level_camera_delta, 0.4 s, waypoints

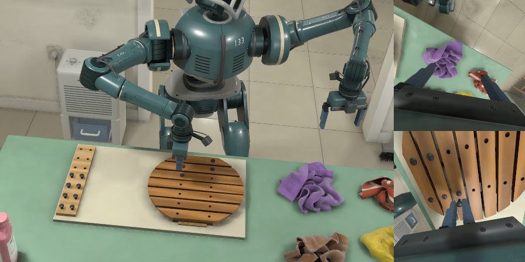R 29 1346 1373, -1 100 0, -7 0 -100, 14. L 544 1200 1450, 0 100 0, 98 0 18, 110. Base. Camera 2218, 4 66 75, 100 -6 0

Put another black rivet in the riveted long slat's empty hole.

R590502493500499499493 L500500500500500500500 B500500500
